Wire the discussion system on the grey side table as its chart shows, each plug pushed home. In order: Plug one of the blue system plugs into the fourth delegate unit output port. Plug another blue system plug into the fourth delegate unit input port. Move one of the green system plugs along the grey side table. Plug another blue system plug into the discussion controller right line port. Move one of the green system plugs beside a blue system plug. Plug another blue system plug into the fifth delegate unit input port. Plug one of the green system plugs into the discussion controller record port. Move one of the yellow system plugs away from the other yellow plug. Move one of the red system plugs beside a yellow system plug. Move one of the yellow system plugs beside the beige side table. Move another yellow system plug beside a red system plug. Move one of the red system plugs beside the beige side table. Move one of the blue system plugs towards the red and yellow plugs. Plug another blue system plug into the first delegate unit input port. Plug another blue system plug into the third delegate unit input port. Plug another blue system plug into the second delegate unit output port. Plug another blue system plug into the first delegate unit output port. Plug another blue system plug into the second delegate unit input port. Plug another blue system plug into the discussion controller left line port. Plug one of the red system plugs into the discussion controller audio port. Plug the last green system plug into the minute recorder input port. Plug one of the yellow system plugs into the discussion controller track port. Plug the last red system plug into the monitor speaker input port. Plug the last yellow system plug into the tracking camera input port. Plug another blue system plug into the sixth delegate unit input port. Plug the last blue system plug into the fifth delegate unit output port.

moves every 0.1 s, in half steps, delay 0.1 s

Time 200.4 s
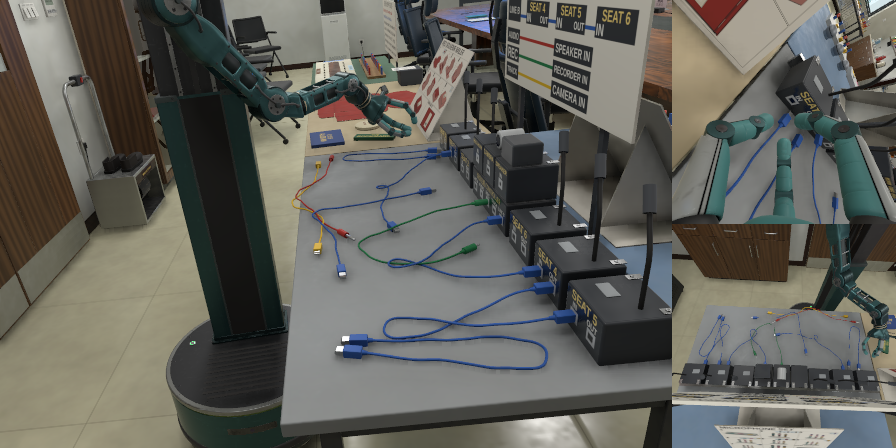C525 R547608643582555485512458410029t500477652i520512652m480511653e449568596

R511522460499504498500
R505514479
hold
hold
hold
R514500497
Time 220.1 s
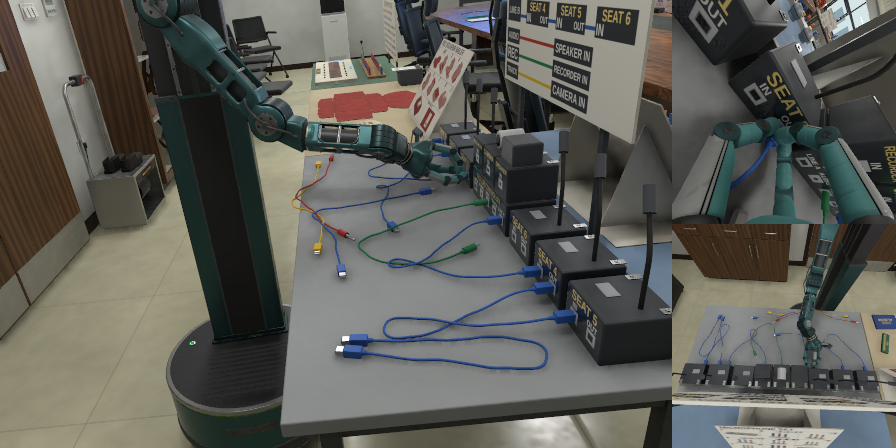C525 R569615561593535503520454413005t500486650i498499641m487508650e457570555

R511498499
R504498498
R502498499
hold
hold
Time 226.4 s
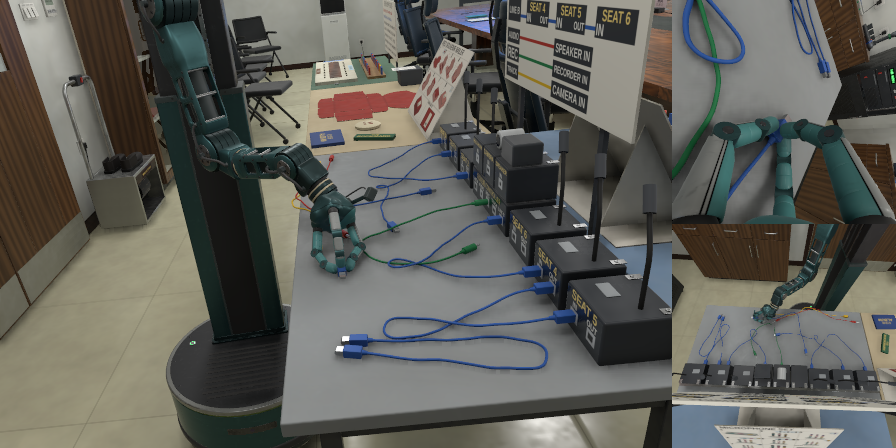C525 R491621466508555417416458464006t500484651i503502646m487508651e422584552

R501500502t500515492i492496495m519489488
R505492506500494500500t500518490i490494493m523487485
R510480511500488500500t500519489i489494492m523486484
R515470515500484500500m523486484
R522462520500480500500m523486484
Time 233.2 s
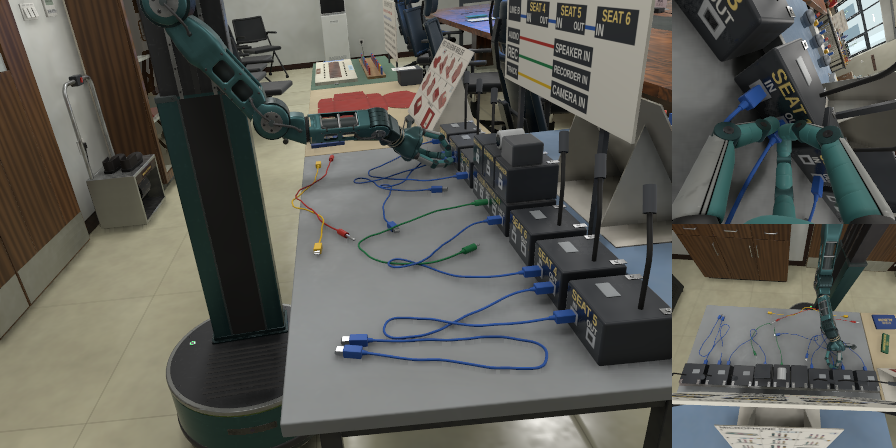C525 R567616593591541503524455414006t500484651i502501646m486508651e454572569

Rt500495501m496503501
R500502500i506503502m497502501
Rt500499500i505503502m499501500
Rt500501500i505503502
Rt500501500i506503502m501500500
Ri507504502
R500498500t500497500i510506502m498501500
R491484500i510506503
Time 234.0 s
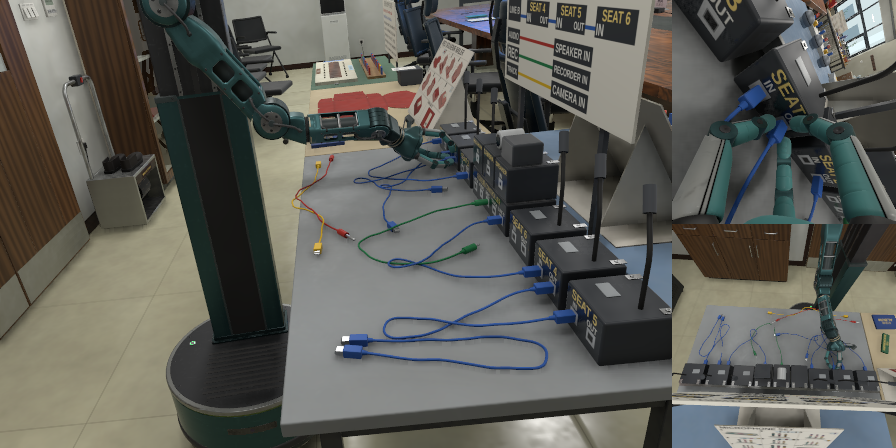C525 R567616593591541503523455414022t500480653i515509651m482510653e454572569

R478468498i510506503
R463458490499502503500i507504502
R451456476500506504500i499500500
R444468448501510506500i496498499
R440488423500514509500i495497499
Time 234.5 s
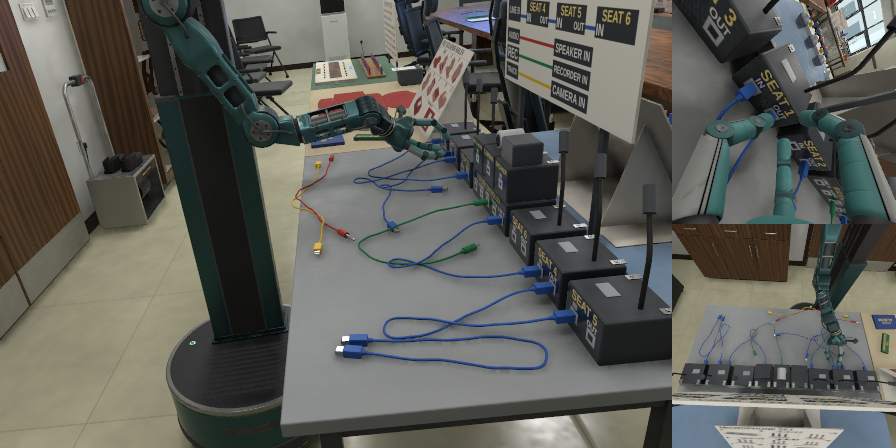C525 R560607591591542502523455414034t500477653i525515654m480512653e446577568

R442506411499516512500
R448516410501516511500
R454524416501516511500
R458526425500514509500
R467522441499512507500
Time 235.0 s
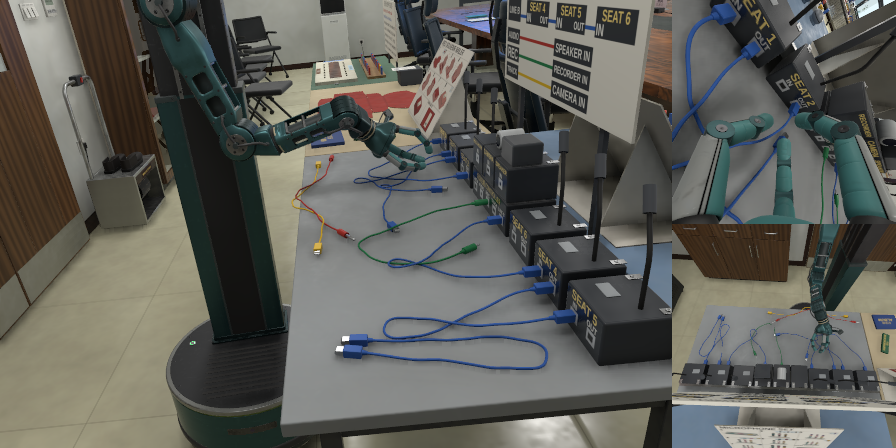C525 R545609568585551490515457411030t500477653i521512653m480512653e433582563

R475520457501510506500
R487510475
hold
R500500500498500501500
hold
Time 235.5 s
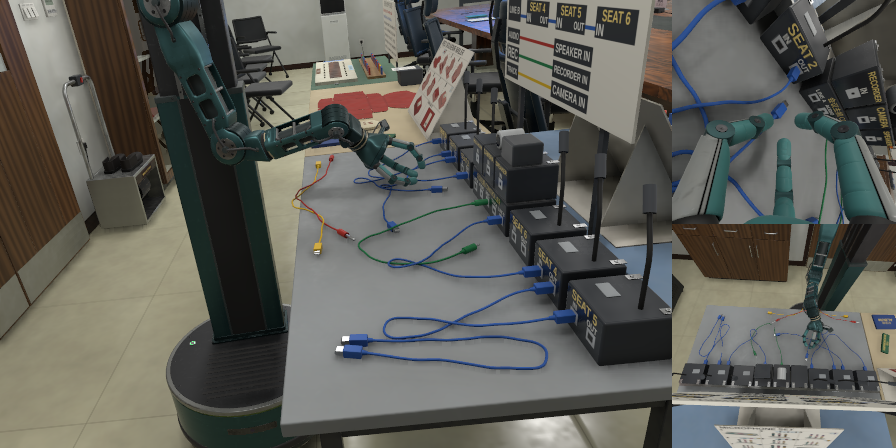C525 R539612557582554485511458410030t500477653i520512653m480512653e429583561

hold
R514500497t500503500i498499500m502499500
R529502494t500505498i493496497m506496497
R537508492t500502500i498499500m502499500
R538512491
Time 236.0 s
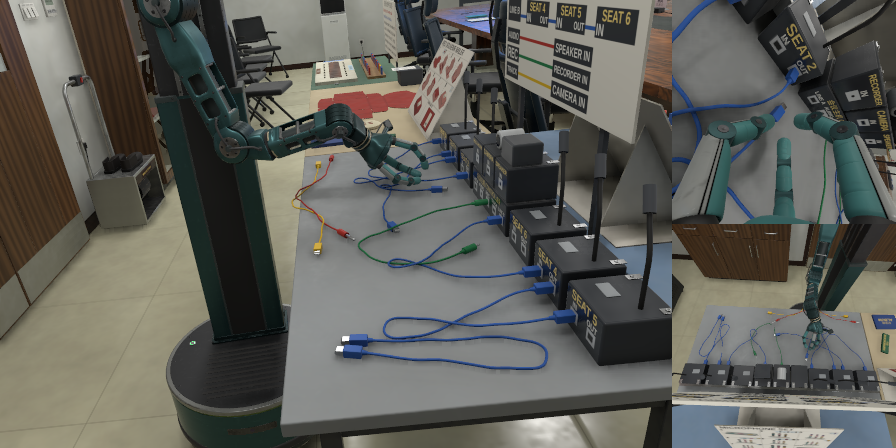C525 R542613557582555484511458410025t500479652i518510652m482510652e432583560

R534516491
R526520493502502499500
R516522496
R510520497500500500500
R506518499
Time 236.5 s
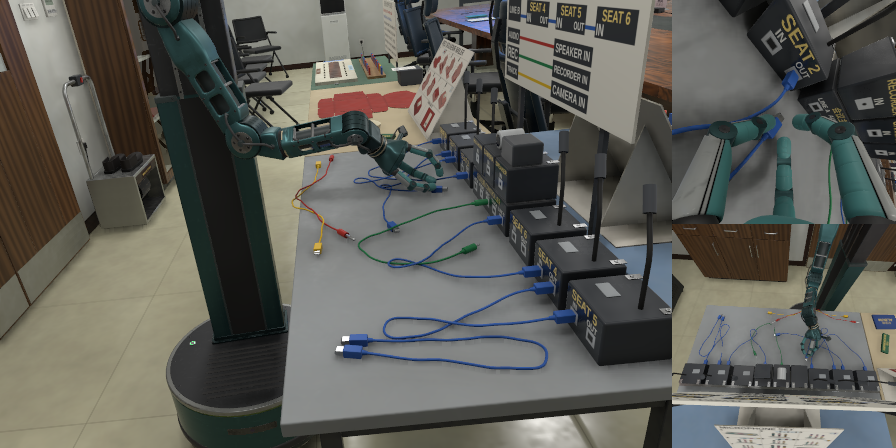C525 R550618555582554484510458410024t500479652i518510653m482510652e439580559

R502514499t500503500i497498500m502499500
R501508502t500505500i495497500m504497500
R499504503t500505500
R501502502t500505500i495497500m505497500
R500504500t500507497i492495496m509495496
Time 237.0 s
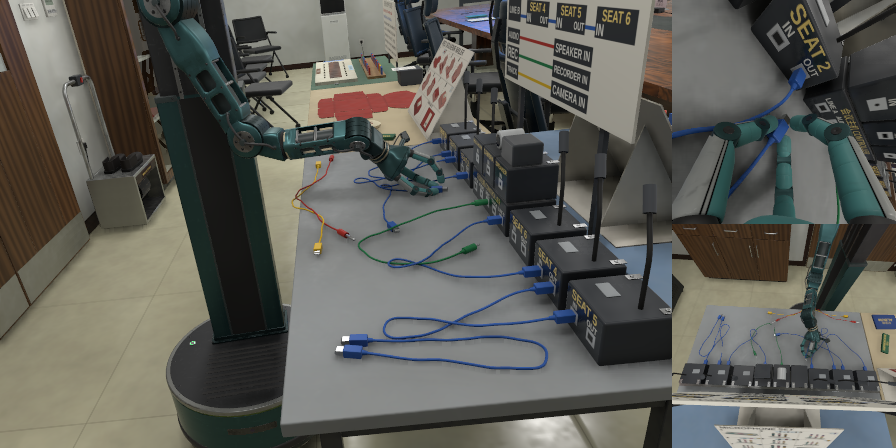C525 R551621555582554484510458410017t500483653i514508653m484509653e440579559

Rt500518491i479488486m522487486
Rt500526485i472484478m531482477
Rt500523487i482490486m528484480
Rt500521488i486492490m526485482
Rt500519490i488493492m524486484
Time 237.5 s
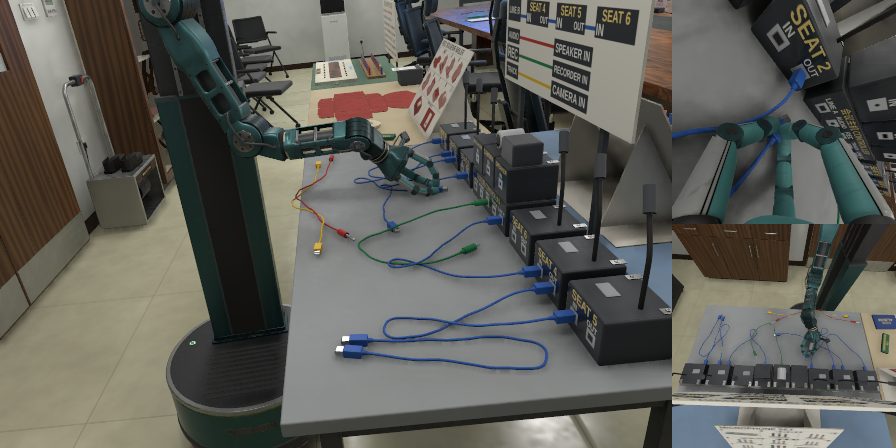C525 R551621555583554484510458410005t500485652i502501646m486508652e440579559

Rt500518491i490494493m523487486
Rt500517491i491495494m522488487
R500500500t500516492i492495495m520488488
R497490499t500515493i493496496m519489489
R496478497500498500500t500512494i496498498m516491491
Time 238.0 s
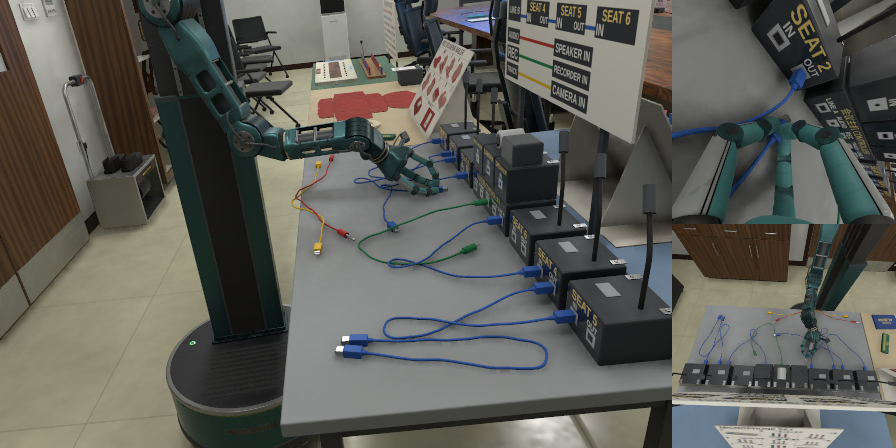C525 R551621555582555484510458410005t500485653i501501647m486508653e440579559

R496464497500494500500t500510495i499500500m513493493
R496456502500492500500t500509496i501500500m512493494
R504456521500486500500i501501501m511494495
R512462541500482500500t500509496
R524478555499480498500t500508496
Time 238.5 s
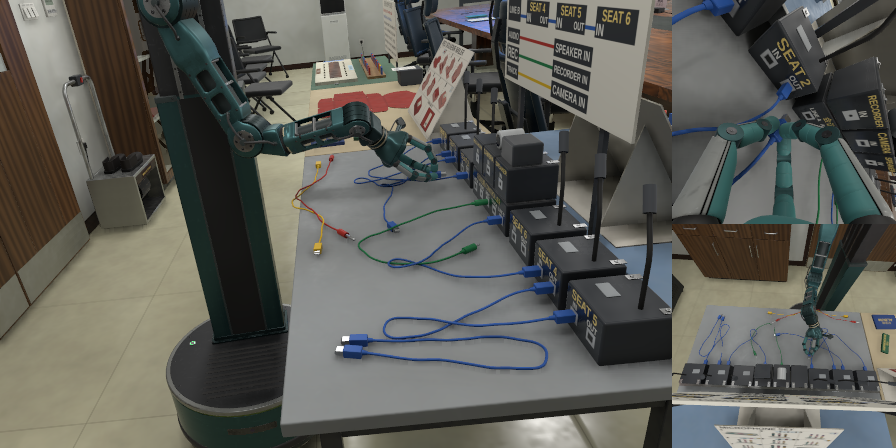C525 R551611558583555491518458411006t500485653i502501647m486508653e441579558

R529498559501482497500
R529516551501488493500
R527528538500492491500m510494495
R523532526500496491500m511494494
R516528519500498491500t500509496i499499499m512493493
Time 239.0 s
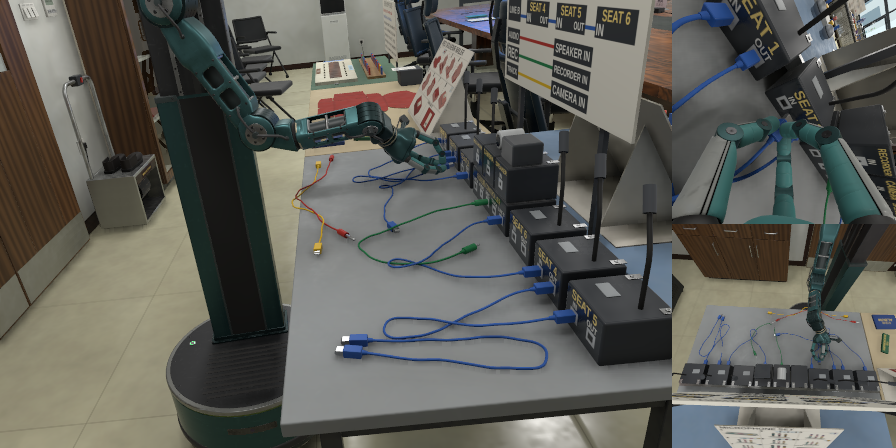C525 R559613572587550502527457414007t500485653i503502648m486508653e447576561

R509516509t500510496i498499499m513492493
R502504504
Rt500511495i498499499m514492493
Rt500510495i499500499m513493493
R502498499501500502500t500509496i501501501m512494494
R509496500500498509500t500508496i502501501m511494494
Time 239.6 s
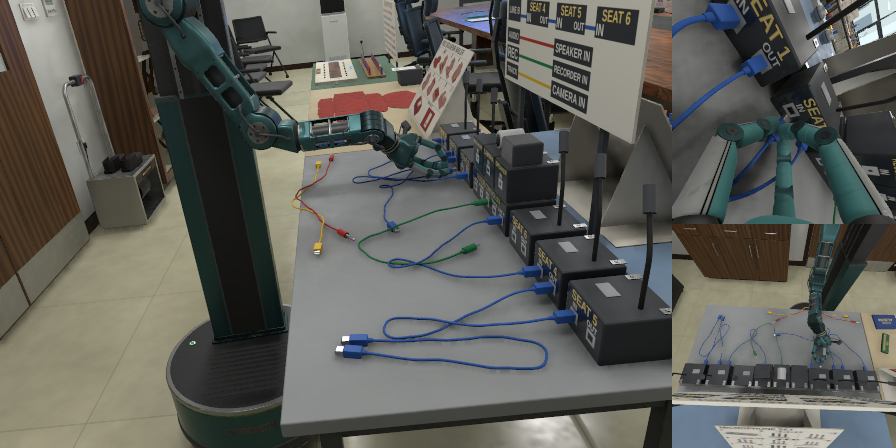C525 R560616574588547502526456414005t500485653i500500647m486508653e448576562

R514492502499496516500
R513494500498498513500i502501501m511494495
R511498499498500505500t500509496i501500500m511494494
R509500500t500510495i498499499m513493493
R507500501t500511495m514492493
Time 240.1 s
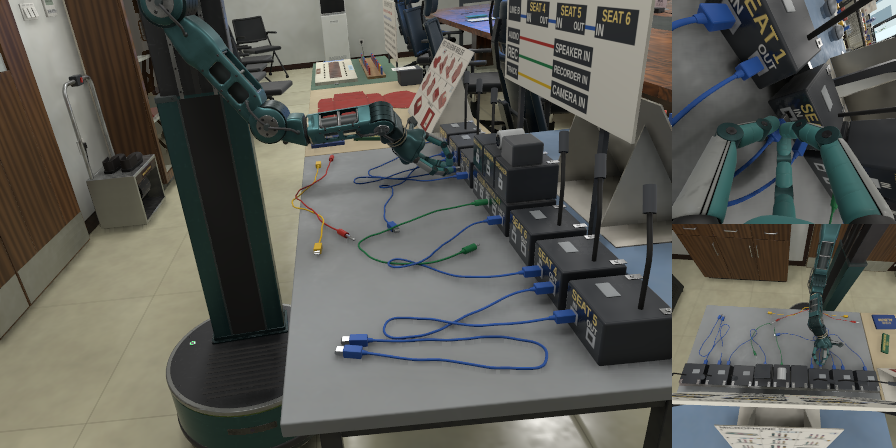C525 R563615574584555503531457415006t500485653i503502648m486508653e454572561

R507498501i497498498
R507498501m514492492
R509500500i500500499
R512500501i501500501m513493493
R513500500
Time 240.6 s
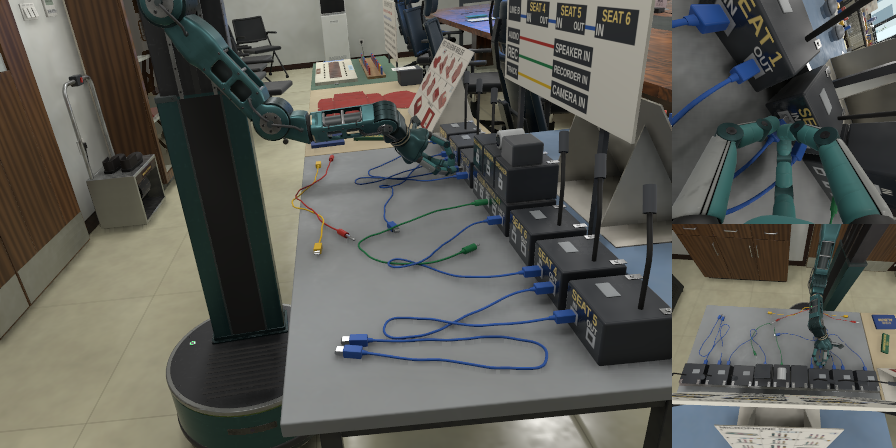C525 R565615574584555503531458415004t500485653i500500646m486508653e457571561

R518498500t500512495i499500500m514492492
R518500500
R520498499t500511495m514492493
R522498500499500503500
R522496500500500504500
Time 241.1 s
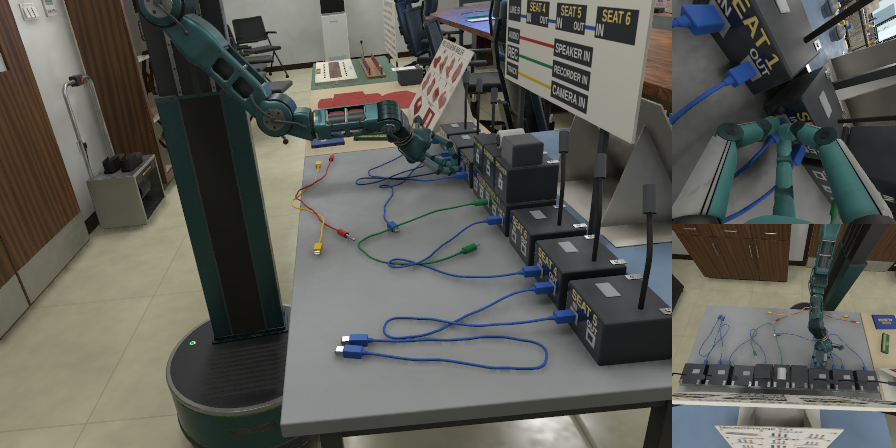C525 R567615574583555503531458415004t500485653i500500647m486508652e459569561

R520500499500500496500
R512502498499500485500
R512500498500500491500
R513498500501500502500
R506498499
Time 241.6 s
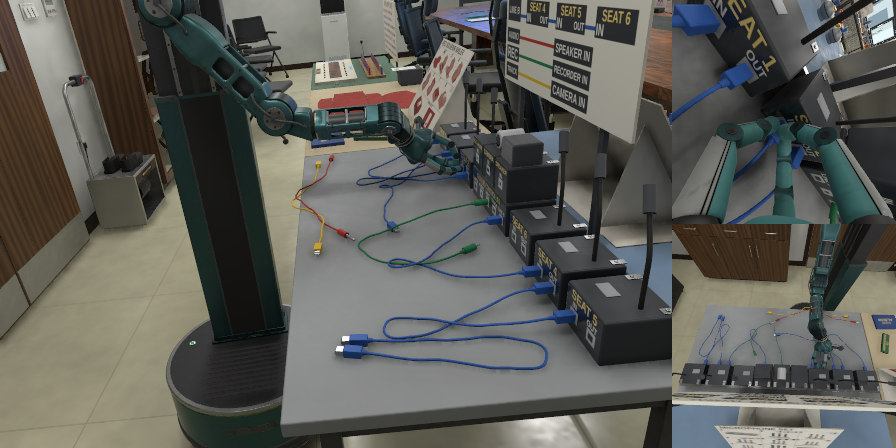C525 R568615574584553503530457415004t500485653i500500646m486508652e460568561

R499498498
R497500499
hold
hold
Rt500508497m511494495
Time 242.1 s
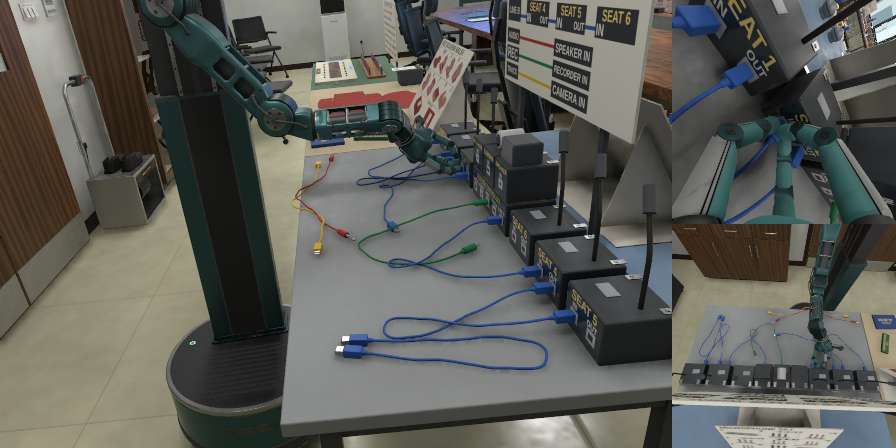C525 R568615574584555503531458415004t500485653i500500646m486508653e459569561

Rt500503499m504498499
Rt500499500i501500500m499500500
Ri502501500
Rt500498499i503501500m499501499
Rt500498499i503502500m498501499
Rt500495500i507504502m496502500
Rt500496500i511506504m496502500
Rt500499500i512507505m499501500
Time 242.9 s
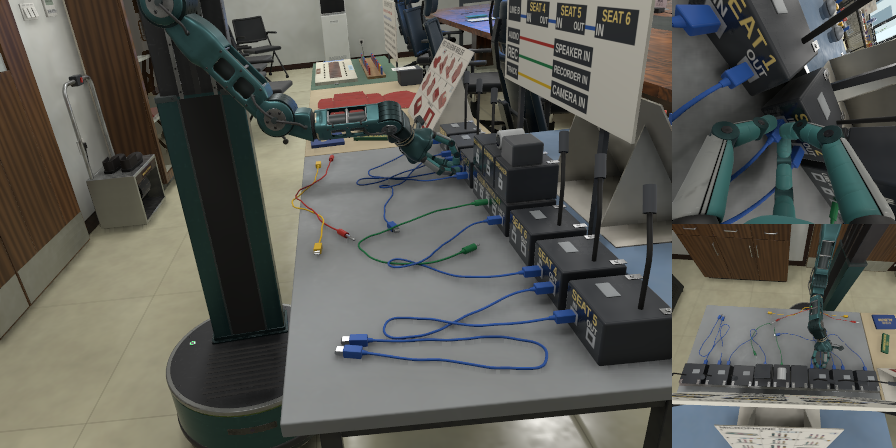C525 R568615574584554503531458415012t500480653i504502646m483510653e459569561

Ri509505504
Ri506503503m501499500
Ri505503502
Ri506503503
Ri507504503
Ri507504503
R502496499t500498500i510506503m498501500
R493484499i512507503
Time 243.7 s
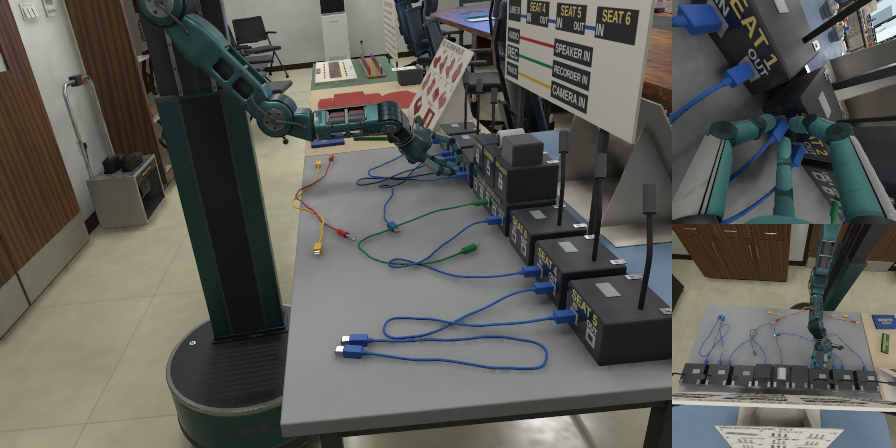C525 R567615574584555503531458415022t500479653i514508651m482510653e459569561

R481470499t500498500i513507503
R466458495498504501500i510506503
R455452487498510501500i502501501
R450460474500520500500i496498499
R450476461500530500500i494497498
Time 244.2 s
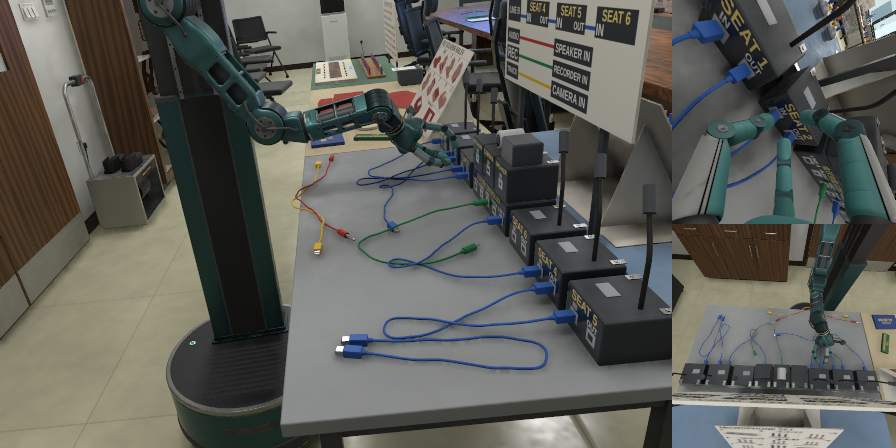C525 R560606572584555500528457414034t500477653i526515654m480511653e451574561

R454488454500534500500
R458494454500536500500
R460500453500536500500
R460502453500536500500
R462502452498536501500
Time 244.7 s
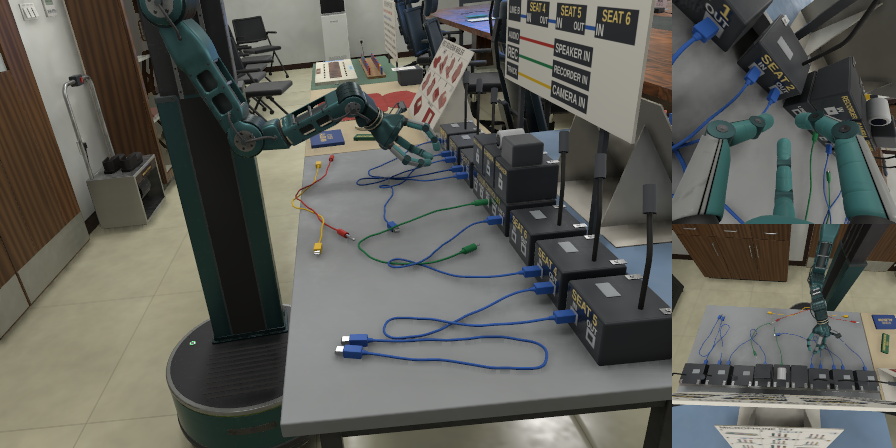C525 R548603559579555475500458409030t500477653i521512653m480511653e438580562

R462502452498536501500
R462504452499536498500
R462504452499536498500
R462506452500536500500
R462506452500536500500
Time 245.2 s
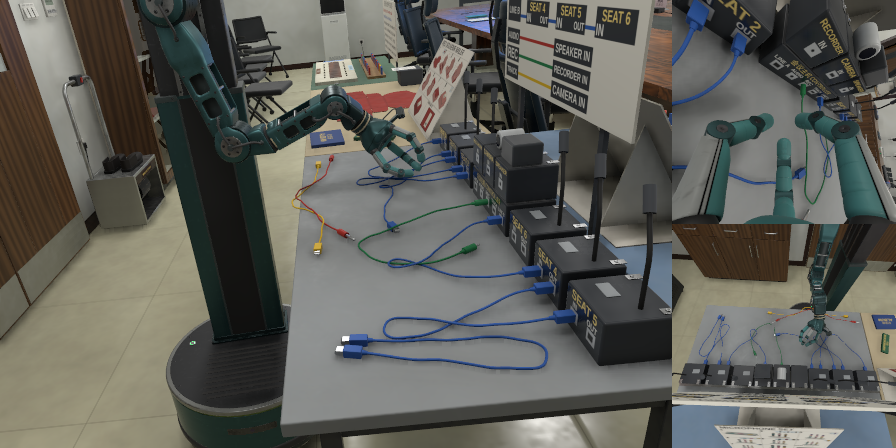C525 R537604545566555449470458415030t500477653i521512652m480511653e430583563

R461510451500536500500
R461510451497536499500
R459514451497536499500
R460516453500534500500
R463520454500532500500
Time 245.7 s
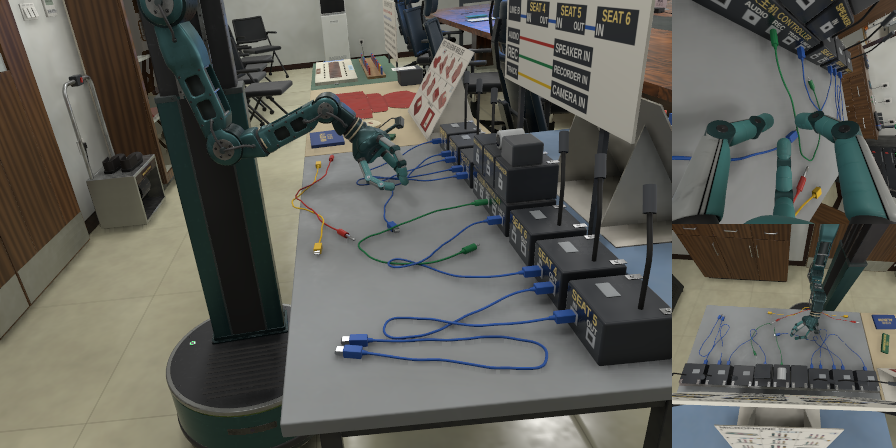C525 R525606531546554430443458430030t500477653i521512652m480511653e425584563

R468524460500528500500
R474522468500524500500
R478516475498518501500
R489508488498510501500
hold
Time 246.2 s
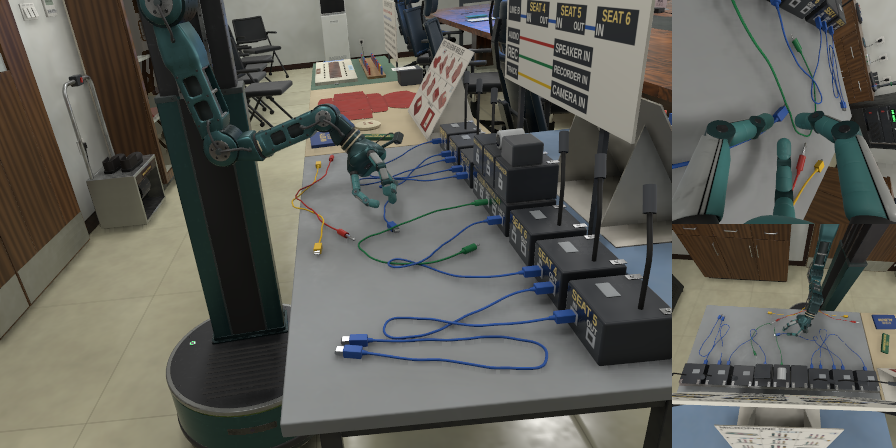C525 R516612521527555421427458446030t500477653i521512652m480511653e423585563

hold
R500500500
R501500497
R504502487
R508502473
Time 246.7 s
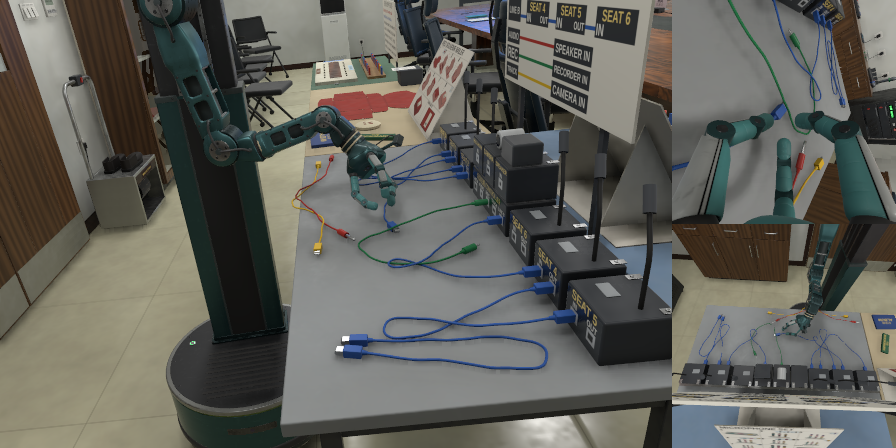C525 R516612520526554420427457447030t500477653i521512652m480511653e423585563

R511506465502500499500
R510512463
R509518466
R507522474499502498500
R505524484
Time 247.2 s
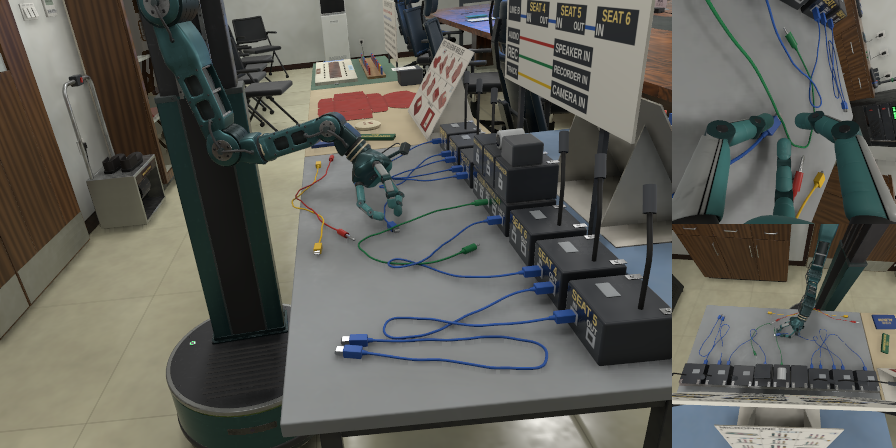C525 R519616511526555420426458447030t500477653i521512652m480511653e426584561

R503522492500500500500
R500518496
R501512497t500503500i498499500m503498500
R500508500t500506500i493496500m505497500
R500506500i491495500
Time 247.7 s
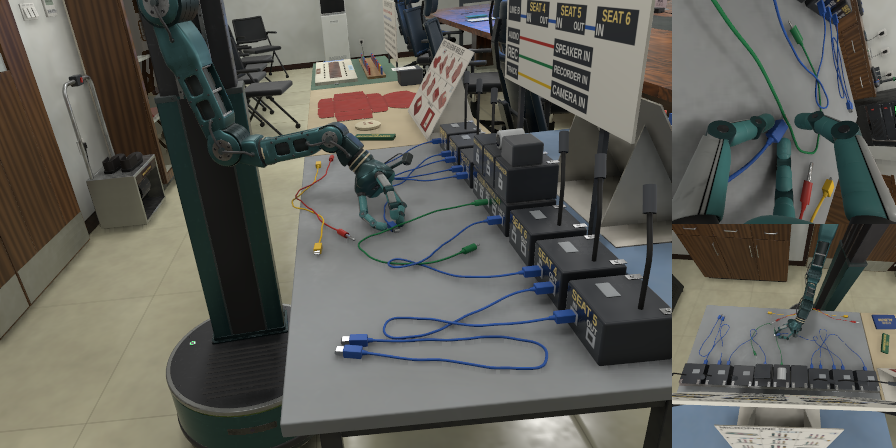C525 R520620509526554420426458448027t500479653i520511653m481511653e427584560

Rt500505500i495497500m505497500
R500504500t500501500
Rt500511495i488493493m514492492
Rt500521488i476486482m526485481
Rt500526484i472484477m531482475
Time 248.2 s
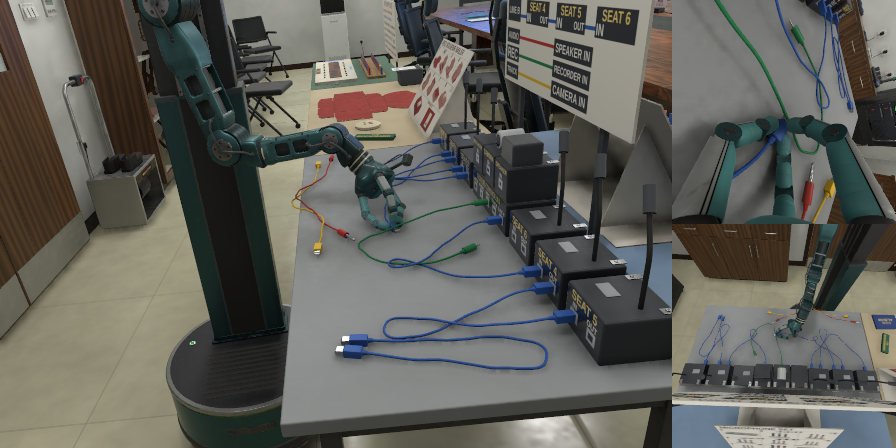C525 R520621509526554420426458448010t500484652i507504649m486508652e427584560

Rt500519489i489494492m524486483
Rt500520489m525485482
Rt500523486i486492490m529483478
Rt500526483i483490486m532481473
Rm531481474
R497500506i484491487m531481474
R491496518500498500500m531481474
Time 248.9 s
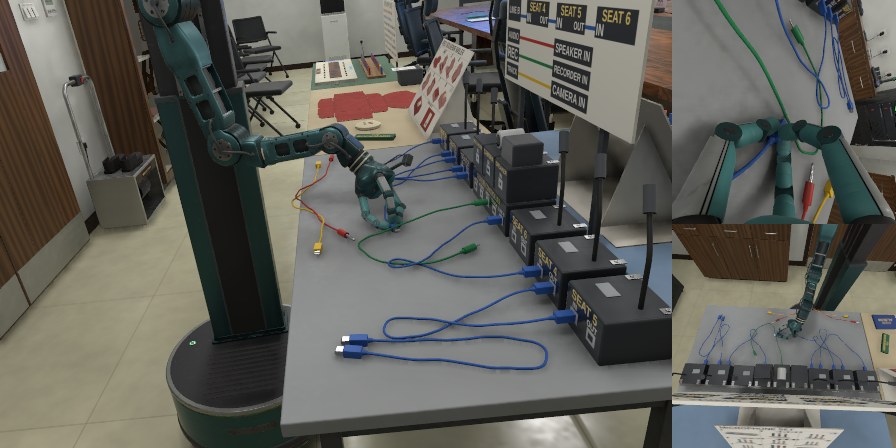C525 R520621509526554420426458448004t500485651i501501645m487508652e427584560

R489492531500494500500m532481473
R492484540500488500500t500521487i489494492m527483479
R497476542500482500500t500518490i493496495m523485483
R502476535500476500500m523485482
R508478528500470500500m524484482
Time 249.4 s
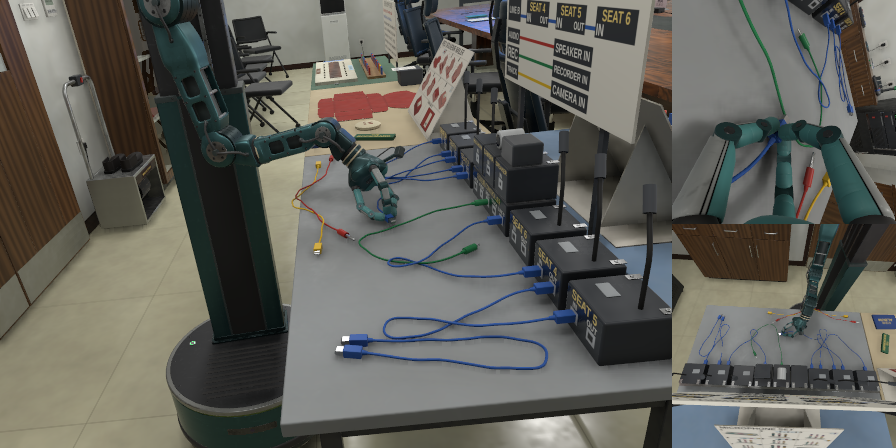C525 R518618517533554423431458441004t500485651i501501645m487508652e422585562

R510480524500466500500t500519489m524484482
R513482525500464500500i494496496m524484482
R517486525500464500500i496497497m523484482
R522488525500464500500m523484482
R525490523500464500500i496497498m523483482
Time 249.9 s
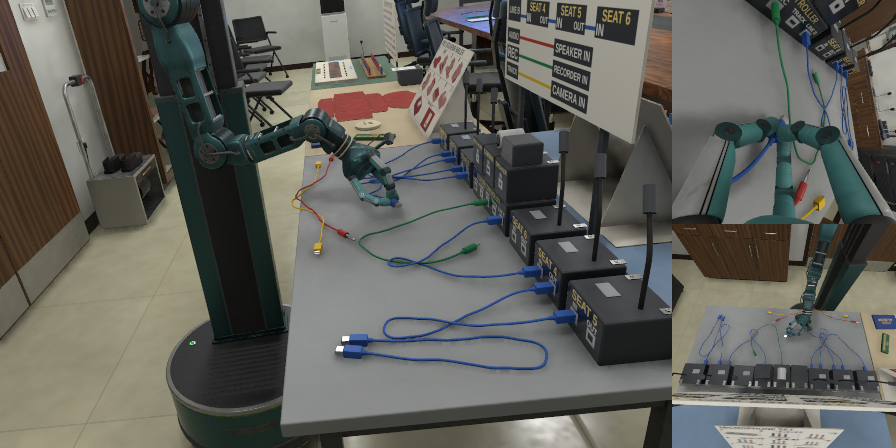C525 R521613525555554437453458422004t500485651i500500644m487508652e418585562

R529492521500462500500m523483482
R531494520501462502500t499519489m523483482
R533494519501464502500t499521488i495497496m525482480
R537496519500464500500t499519489i496498498m523482482
R543496518500462500500t499519489i497498498m522482482
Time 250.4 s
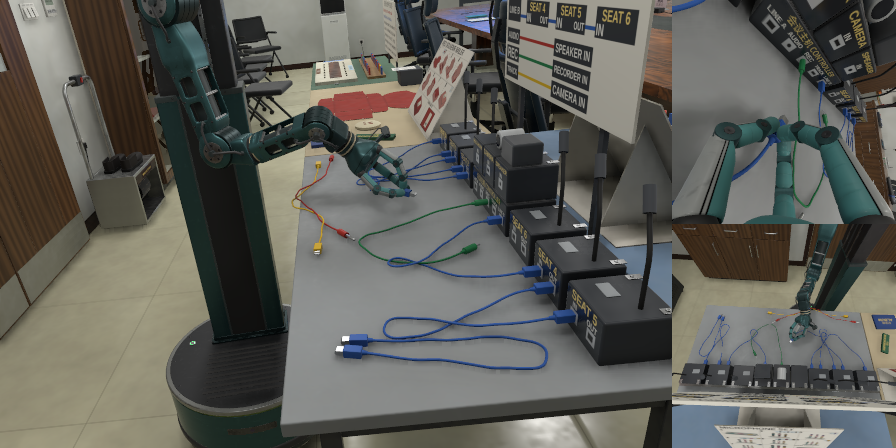C525 R530611532573555460483458411004t500485651i500500644m487508652e423585559

R550498519500462500500t499519489m522482482
R559500519502464499500t499522487i494496496m525480479
R570506518501466497500t499519489i497498499m522482482
R573514514499468494500t499521488i496497498m524481480
R569520511498474492500t499523486i493496495m527479477
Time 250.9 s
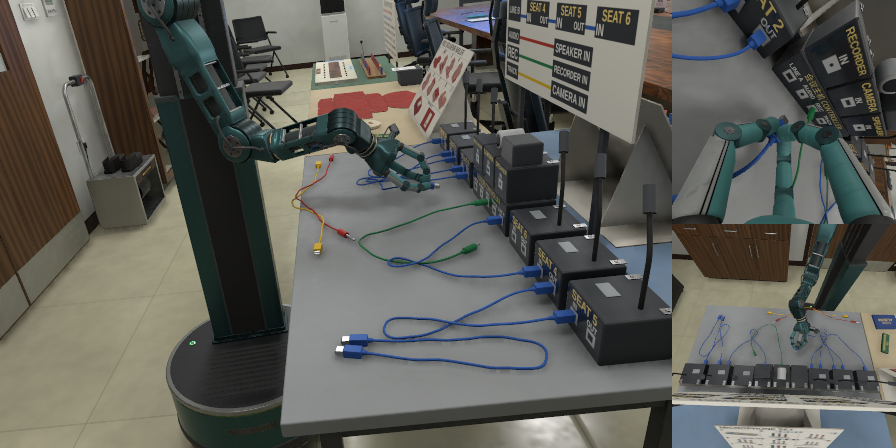C525 R546611538584554488514458410003t500485651i500500644m487508652e438580553

R560520507500480491500t499526484i490494493m529478474
R548520506501486493500t499527483i490494492m530477472
R533514503500492496500t499526483m530477472
R514506502t499526483i491494493m530477472
Rt499524485i493495495m528478475
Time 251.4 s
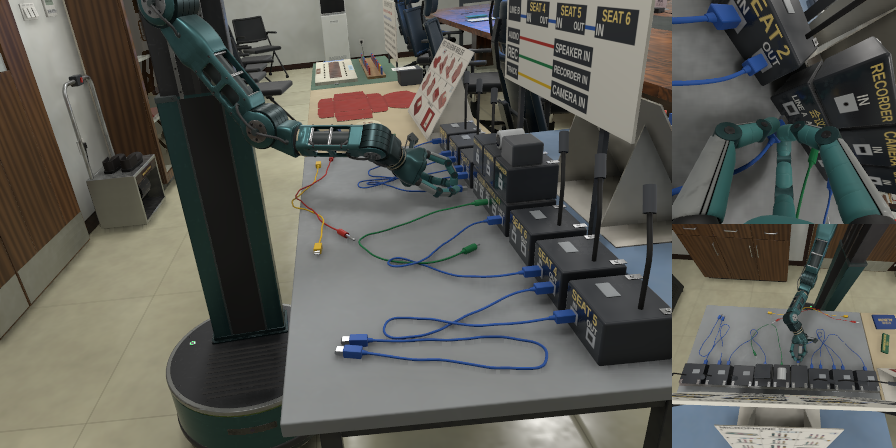C525 R561616541588547502526456414003t500485651i500500644m487507652e453571547

Rt499519489i500500501m522481482
Rt499519489m522481482
R503500501501500497500t499520489m522480482
R510498502502500490500t499520489m522480482
R512498501500500487500t499520489i500499500m522480482
